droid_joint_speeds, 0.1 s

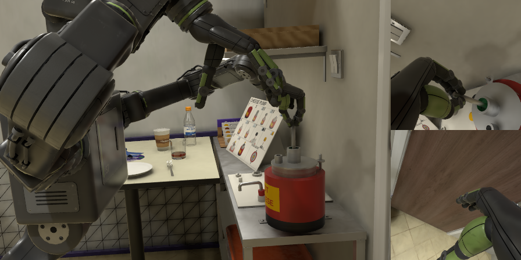R joints 127 55 -75 116 -83 103 -118, 379 -210 424, 0 0 -100, 100 0 0, 96, tips 15 -12 123, 21 106 124, 4 106 125, -13 107 122, -28 104 102. L joints 103 42 -84 103 52 -104 72, 549 252 296, 9 25 -96, -89 -41 -19, 0, tips 16 -39 124, 24 -54 125, 6 -54 126, -10 -43 56, -22 -42 51. Torso joints 341. Base. Camera 356 -836 501, -7 98 -19, 100 6 -6

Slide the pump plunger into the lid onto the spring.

[0.00, 0.00, 0.00, 0.00, 0.00, 0.00, 0.00, 0.00, 0.000, 0.000, 0.000, 0.000, 0.000, 0.000, 0.000, 0.000, 0.000, 0.000, 0.000, 0.000, 0.000, 0.000, 0.000, -0.16, 0.04, -0.04, 0.09, -0.12, 0.06, 0.11, 1.00, 0.000, 0.000, 0.000, 0.000, 0.000, 0.000, 0.000, 0.000, 0.000, 0.000, 0.000, 0.000, 0.000, 0.000, 0.000, 0.000, 0.000, 0.000, 0.00]
